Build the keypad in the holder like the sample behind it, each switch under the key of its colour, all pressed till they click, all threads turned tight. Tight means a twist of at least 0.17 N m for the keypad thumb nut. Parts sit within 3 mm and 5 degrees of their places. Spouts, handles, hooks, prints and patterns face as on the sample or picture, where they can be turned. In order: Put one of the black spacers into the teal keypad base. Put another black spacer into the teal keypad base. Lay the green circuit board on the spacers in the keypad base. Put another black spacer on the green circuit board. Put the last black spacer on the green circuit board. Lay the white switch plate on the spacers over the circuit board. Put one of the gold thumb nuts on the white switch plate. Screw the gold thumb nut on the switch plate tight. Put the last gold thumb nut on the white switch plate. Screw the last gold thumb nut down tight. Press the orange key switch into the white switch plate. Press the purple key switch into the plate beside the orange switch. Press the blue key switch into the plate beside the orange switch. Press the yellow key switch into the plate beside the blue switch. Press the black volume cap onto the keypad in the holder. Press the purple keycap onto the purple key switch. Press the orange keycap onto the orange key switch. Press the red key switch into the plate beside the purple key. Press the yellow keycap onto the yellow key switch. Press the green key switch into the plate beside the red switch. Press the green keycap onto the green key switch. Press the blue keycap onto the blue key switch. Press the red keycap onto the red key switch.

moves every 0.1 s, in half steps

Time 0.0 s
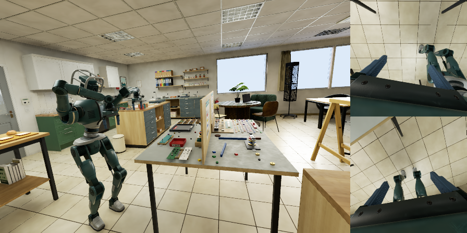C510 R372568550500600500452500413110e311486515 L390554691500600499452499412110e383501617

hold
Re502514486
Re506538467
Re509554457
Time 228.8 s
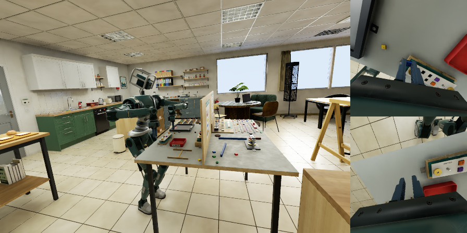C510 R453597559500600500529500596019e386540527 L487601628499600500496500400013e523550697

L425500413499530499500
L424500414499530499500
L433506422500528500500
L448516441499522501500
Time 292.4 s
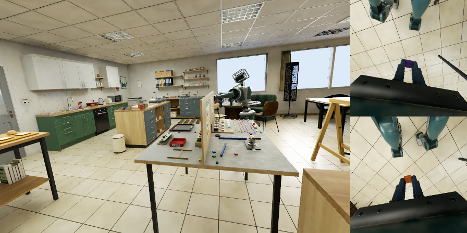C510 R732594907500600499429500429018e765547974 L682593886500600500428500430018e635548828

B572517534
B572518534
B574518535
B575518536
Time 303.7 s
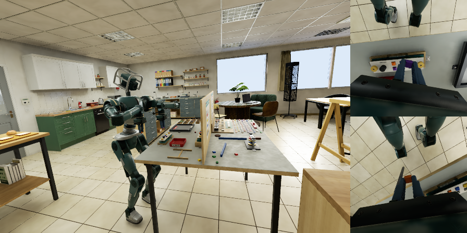C510 R421594587500600501555500583018e397547517 L465593617500600500557500582018e500548683

B551474561
B546475556
B542477551
B537480545
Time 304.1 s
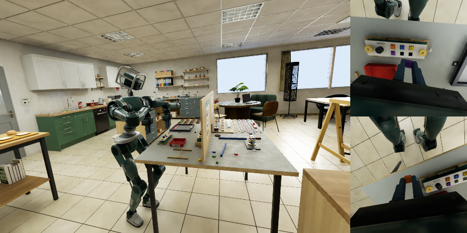C510 R437594576499600501543500590018e428547502 L477593612500600500544500590018e502548683

B533483540
B528485535
B522487528
B517490521
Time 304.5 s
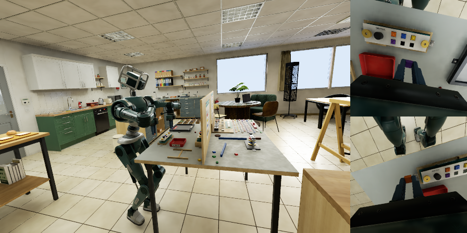C510 R450594570499600501533500595018e448547495 L486593610500600500534500594018e503548683

B512493514
B506496507
hold
hold
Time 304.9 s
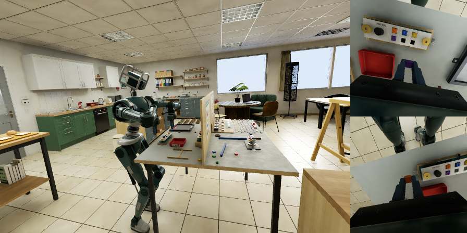C510 R453594569499600501531500595018e454547494 L487593610500600500532500595018e503548683

hold
hold
hold
hold
R510502477 L484510488
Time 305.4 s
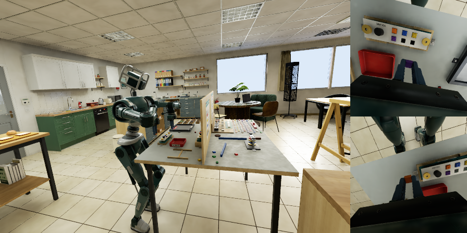C510 R453594569499600501531500595018e454547494 L487593610500600500532500595018e503548683

R521504451 L466522475500498500500
R527508427 L450534463
R527508414500498500500 L444538457500498500500
R526510404 L446536461500498500500
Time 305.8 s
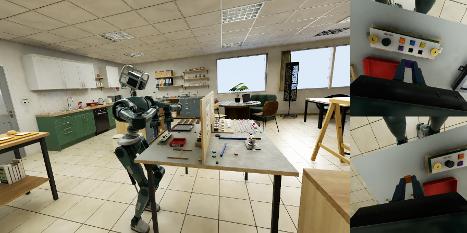C510 R458595555499600501530500595018e440546482 L478599603500600500531500595018e506553673

R518510397 L458528469500498500500
R507510398499498499500 L475516483
R497510405
R492510417
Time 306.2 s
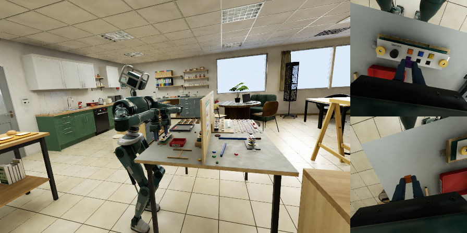C510 R459598534500600500529500596018e418545472 L472603599500600500530500595018e506556666

R490508434500498500500
R493504464
hold
hold
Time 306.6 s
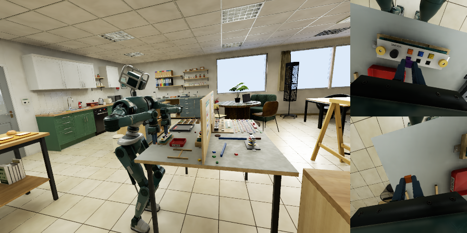C510 R458599525500600500528500596018e408544469 L472603599500600500530500595018e506556666

hold
R500500500
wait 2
L499510499500498500500
L499518499
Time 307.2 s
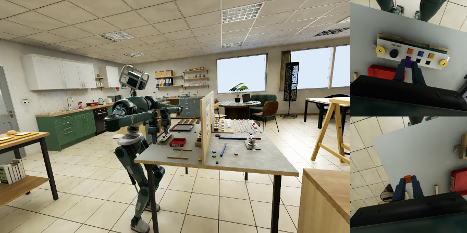C510 R458599525500600500528500596018e408544469 L472604599500600500530500596018e506556666

L499522499
L500518500
L500516500
L500512500
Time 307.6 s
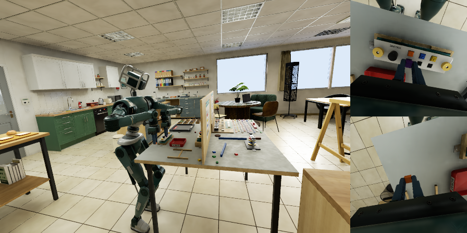C510 R458599525500600500528500596018e408544469 L472608599500600500529500596018e505559666

hold
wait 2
L500508500
L500514500
L500522500
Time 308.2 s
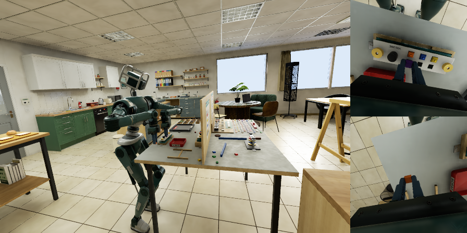C510 R458599525500600500528500596018e408543469 L472608599500600500529500596018e505559666

L501528501
L500528500
L500522500
L500508500
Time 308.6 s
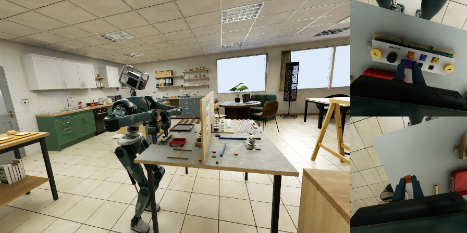C510 R458599525500600500528500596018e408544469 L472610599500600500529500596018e505560667

L500496500
L500494500
hold
hold
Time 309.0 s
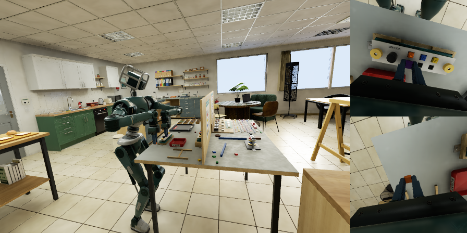C510 R458599525500600500528500596018e408544469 L472609599500600500529500596018e505560666

hold
L500498500500500500510
L500498500500500500504
R500500503 L500496500
